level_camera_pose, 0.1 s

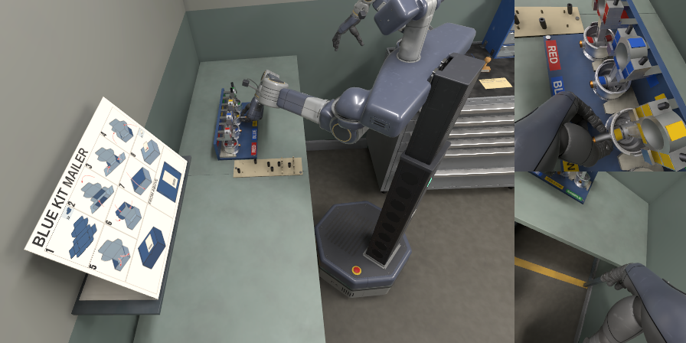R 354 832 1422, 25 97 -7, -93 26 27, 96, tips 15 -12 123, 21 106 124, 4 106 125, -13 107 122, -28 104 102. L -163 1032 1205, -60 68 41, 4 -49 87, 5, tips 16 -33 125, 16 -60 126, 7 -45 64, -10 -42 57, -22 -42 52. Base. Camera 1074, -7 77 64, 100 9 0
R588708605525597493407526527096t500500500i500500500m500500500r500500500l500500500 L459758551440568541504451587005t500500500i500500500m500500500r500500500l500500500 B500500500

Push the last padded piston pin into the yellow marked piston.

L459758551440568541504451587010t500504500i499496500
